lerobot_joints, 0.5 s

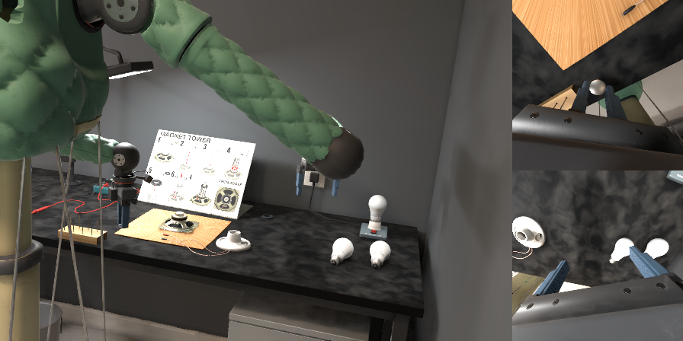R joints 12 57 -17 95 57 -90 -15, 672 -610 201, 0 0 -100, 47 -88 0, 110. L joints 45 27 -94 111 43 -83 42, 470 -43 70, 0 0 -100, -72 -70 0, 28. Torso joints 931. Base. Camera -1024 -777 659, 95 21 -23, 23 -97 8
{"right_j1.pos": 12.4, "right_j2.pos": 56.9, "right_j3.pos": -17.1, "right_j4.pos": 94.7, "right_j5.pos": 57.4, "right_j6.pos": -90.1, "right_j7.pos": -14.7, "right_grip.pos": 100, "left_j1.pos": 44.9, "left_j2.pos": 26.7, "left_j3.pos": -93.6, "left_j4.pos": 110.7, "left_j5.pos": 43.1, "left_j6.pos": -83.3, "left_j7.pos": 42.3, "left_grip.pos": 26, "t1.pos": 931.3, "forward.pos": 0.0, "left.pos": 0.0, "turn_left.pos": 0.0}

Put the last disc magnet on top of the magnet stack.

{"right_j1.pos": 12.4, "right_j2.pos": 57.0, "right_j3.pos": -17.0, "right_j4.pos": 94.8, "right_j5.pos": 57.4, "right_j6.pos": -90.1, "right_j7.pos": -14.7, "right_grip.pos": 100, "left_j1.pos": 49.7, "left_j2.pos": 20.8, "left_j3.pos": -89.9, "left_j4.pos": 101.4, "left_j5.pos": 49.8, "left_j6.pos": -84.1, "left_j7.pos": 36.9, "left_grip.pos": 0, "t1.pos": 930.5, "forward.pos": 0.0, "left.pos": 0.0, "turn_left.pos": 0.0}
